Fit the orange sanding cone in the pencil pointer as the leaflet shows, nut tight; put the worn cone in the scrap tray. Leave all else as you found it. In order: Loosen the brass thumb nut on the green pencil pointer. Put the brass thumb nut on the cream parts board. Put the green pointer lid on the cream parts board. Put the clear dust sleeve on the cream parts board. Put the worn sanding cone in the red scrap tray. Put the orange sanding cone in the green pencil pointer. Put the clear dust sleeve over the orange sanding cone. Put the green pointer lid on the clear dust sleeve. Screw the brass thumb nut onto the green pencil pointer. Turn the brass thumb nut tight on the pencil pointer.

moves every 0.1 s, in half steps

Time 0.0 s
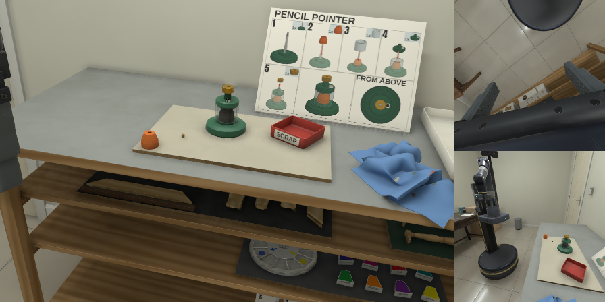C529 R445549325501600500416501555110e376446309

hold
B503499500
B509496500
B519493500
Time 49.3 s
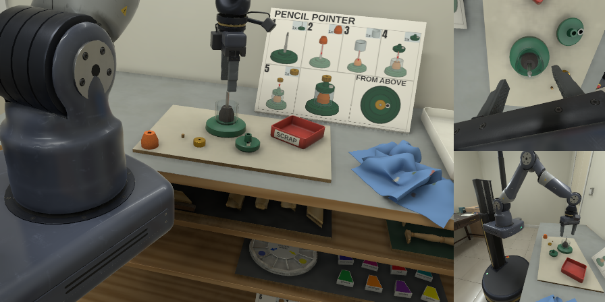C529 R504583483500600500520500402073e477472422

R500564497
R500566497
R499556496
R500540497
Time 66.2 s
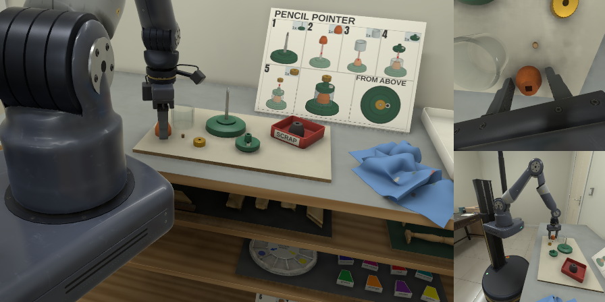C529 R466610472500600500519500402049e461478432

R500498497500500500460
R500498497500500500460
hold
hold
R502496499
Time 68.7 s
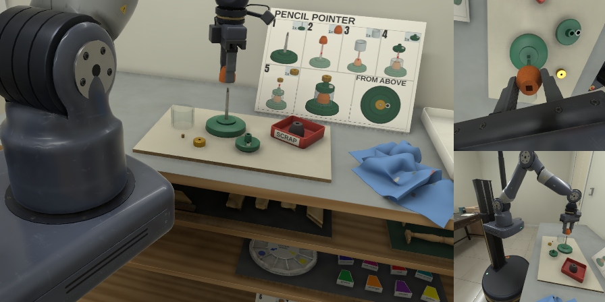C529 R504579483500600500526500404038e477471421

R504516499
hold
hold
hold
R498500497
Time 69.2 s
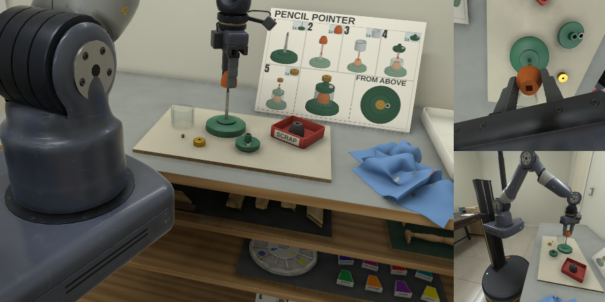C529 R504581483500600500527500404038e477472422

R498504497500504500500
R498508497
R498508497
R499508498
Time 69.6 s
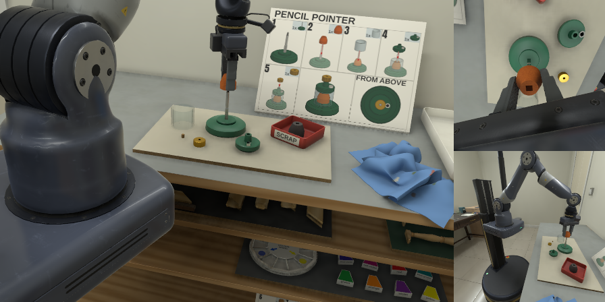C529 R504583483500600500525500403038e477473422

R500508497
R500508497
R500508497
R499506498
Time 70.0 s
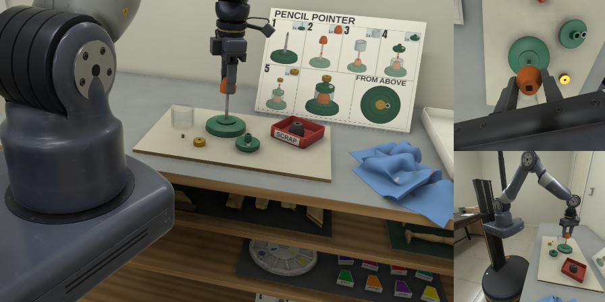C529 R504585483500600500525500403038e478473423

R500502500
hold
R498498497
hold
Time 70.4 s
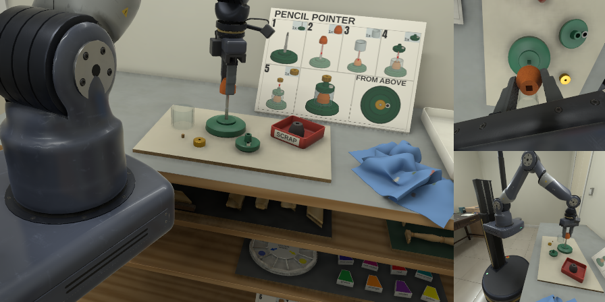C529 R504585483500600500525500403038e478474424

R499498496
R502498496
hold
R502498499
R499500498
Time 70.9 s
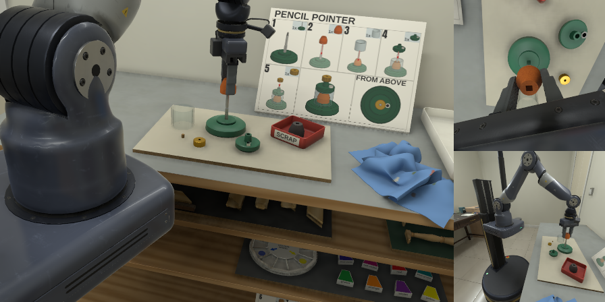C529 R504585483500600500525500403038e478474424

R499502498
hold
hold
hold
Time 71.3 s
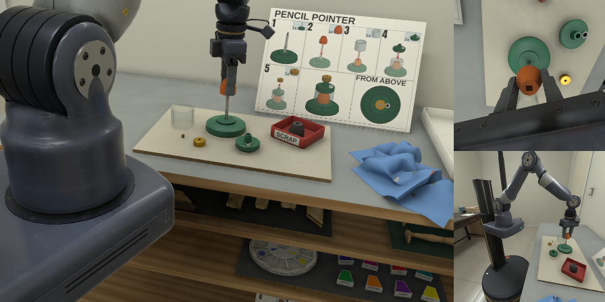C529 R504586483500600500525500403038e478474424

R499514498
R499532498
R500540497
R500538497
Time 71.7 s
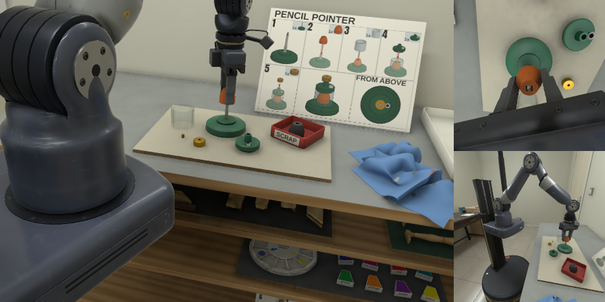C529 R504592483500600500525500403038e479477426

R500538497
R500538497
R500536497
R500532497
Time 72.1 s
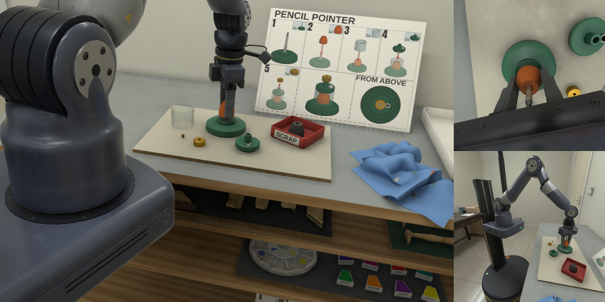C529 R504601483500600500525500403038e480481430

R500520497
R498508497
hold
R500500497
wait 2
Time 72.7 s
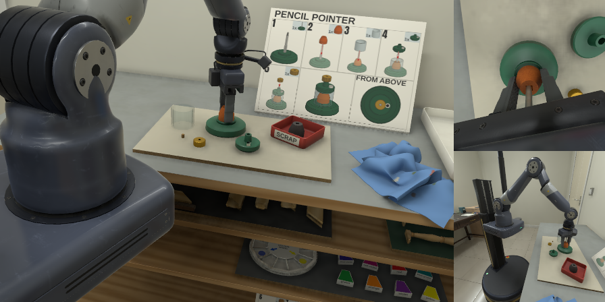C529 R504603483500600500525500403038e481483431

R500500497500500500517
hold
hold
R499498498
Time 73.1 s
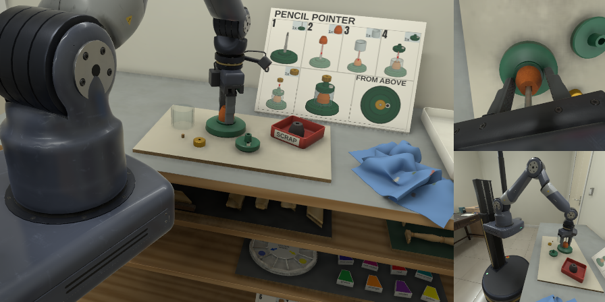C529 R504603483500600500525500403055e481483431

hold
hold
R500482497
R502454499500502500500
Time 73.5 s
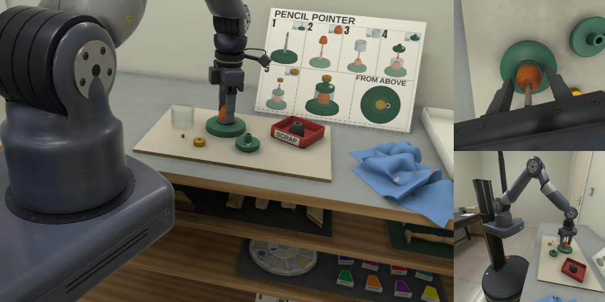C529 R504600483500600500525500403055e481482430

R500428500
R500408500500502500500
R493408500
R480422500500502500500
